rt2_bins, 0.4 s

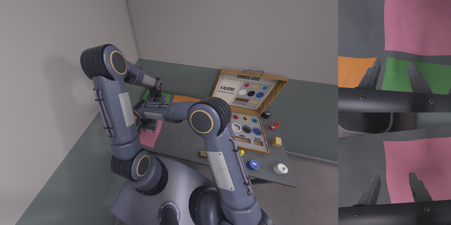R 264 279 142, 0 -1 -100, -20 98 -1, 49. L 441 318 143, 0 -1 -100, -20 98 -1, 48. Base. Head 26 54. Camera 38 34 775, 52 25 -81, 44 -90 0

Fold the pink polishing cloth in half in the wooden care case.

0 111 165 107 128 128 128 140 111 164 107 128 128 128 143 128 128 128 128 128
